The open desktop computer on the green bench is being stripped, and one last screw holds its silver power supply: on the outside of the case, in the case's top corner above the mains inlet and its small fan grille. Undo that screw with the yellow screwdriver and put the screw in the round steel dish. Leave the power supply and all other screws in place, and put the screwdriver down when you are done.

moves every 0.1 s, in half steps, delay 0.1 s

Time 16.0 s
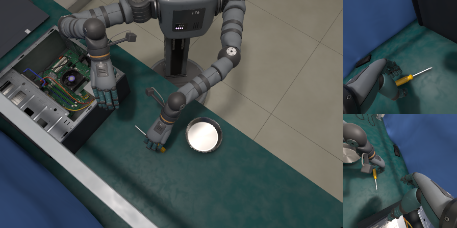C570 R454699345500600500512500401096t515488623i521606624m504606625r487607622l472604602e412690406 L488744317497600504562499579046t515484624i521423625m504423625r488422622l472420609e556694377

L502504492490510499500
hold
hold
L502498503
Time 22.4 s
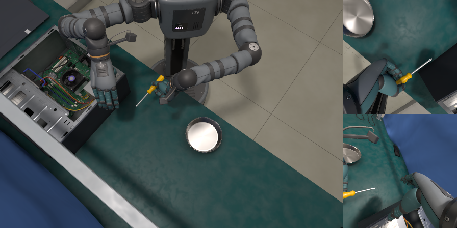C570 R454699345500600500512500401096t515488623i521606624m504606625r487607622l472604602e412690406 L488726364429541557470409529014t515469624i521440625m505440625r488442621l473443609e572689377

L503518505536500555500
L501520502533504557500
L501518502530504557500
L501516502527504551500t500484495i500510496m500504498
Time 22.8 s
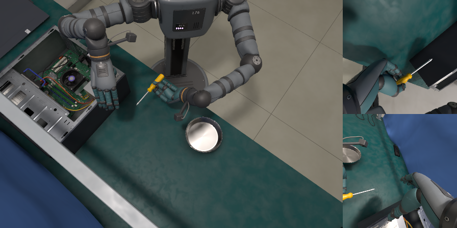C570 R454699345500600500512500401096t515488623i521606624m504606625r487607622l472604602e412690406 L488728365422492562511401502015t515470624i521440625m505440625r488442621l473443609e580709380

L499514503520502540500
L499508503514502527500
L502502503508502514500
L502500503502500503500t500482495m500504499
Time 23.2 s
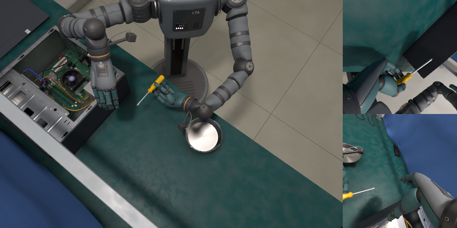C570 R454699345500600500512500401096t515488623i521606624m504606625r487607622l472604602e412690406 L488729365429463560537408488015t515470624i521440625m504440625r488442621l473443609e578723384

hold
Lt500482494i499511496r500504498
hold
Lt500484495
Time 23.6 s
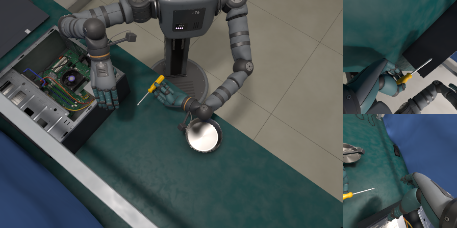C570 R454699345500600500512500401096t515488623i521606624m504606625r487607622l472604602e412690406 L488729365429463560538408488015t515469624i521440625m504440625r487442621l473443609e577724384

L501498502
L500498500
hold
Lt500485496i500510497r501503499
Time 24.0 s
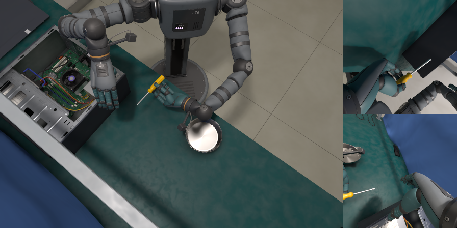C570 R454699345500600500512500401096t515488623i521606624m504606625r487607622l472604602e412690406 L488729364429463560538408488015t515469624i521440625m504440625r487442621l473443609e577723384

hold
hold
Lt515518500i499500500m500501500r499500500
L502500503t514534500m500501500
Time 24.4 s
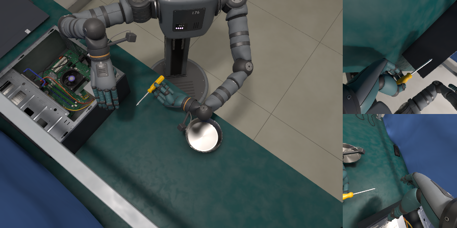C570 R454699345500600500512500401096t515488623i521606624m504606625r487607622l472604602e412690406 L488729364429463560538408488015t515470624i521440625m504440625r488442621l473443609e577723384

Lt512538499m500499500
Lt512527497i500499500m500499500
Lt514517495r501500500
Lt515509496
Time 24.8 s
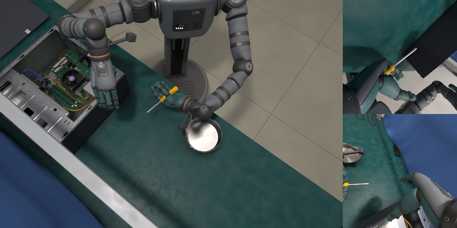C570 R454699345500600500512500401096t515488623i521606624m504606625r487607622l472604602e412690406 L488730364429463560538408488053t533507624i520440625m504440625r487442621l473443609e577723384

Lt514505496
Lt516501495
Lt517499495
Lt517498494
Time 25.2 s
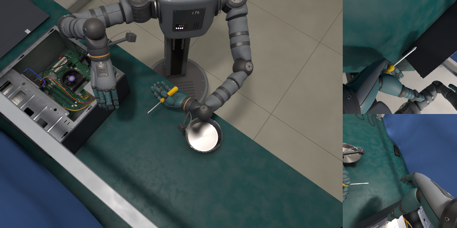C570 R454699345500600500512500401096t515488623i521606624m504606625r487607622l472604602e412690406 L488730364429463560538408488059t552514618i520440625m504440625r488442621l473443609e577723384

Lt515498494
Lt516497492
Lt516497492i501509499m500508498r501511494l503506497
Lt515497491i500516494m501515492r501515492l506513495
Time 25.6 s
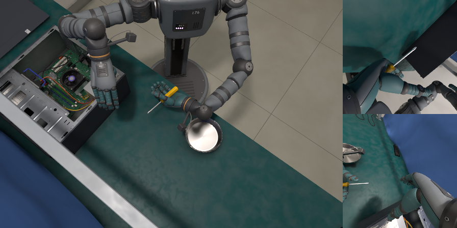C570 R454699345500600500512500401096t515488623i521606624m504606625r487607622l472604602e412690406 L488730364429463560538408488056t572511610i520440625m504440625r488442621l473443609e577723384

Lt513497491i500516493m501515491r501515492l506512494
Lt512496491i499512494m500514491r502513491l505512493
Li499509494m500513489r502512490l505511492
Lt505499496i499507495m500512489r502512489l505511492
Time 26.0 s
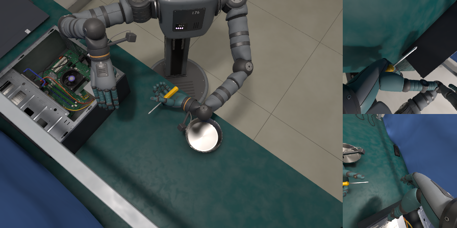C570 R454699345500600500512500401096t515488623i521606624m504606625r487607622l472604602e412690406 L488730364429463560538408488034t589507598i520457618m505458615r490461610l479458602e577723384

Lm501511488r501511488l504510491
Li500503496m501509488r501510488l504509490
Li500502496m500506490r501507489l503509490
Li500502496m500503492r501504491l503508489
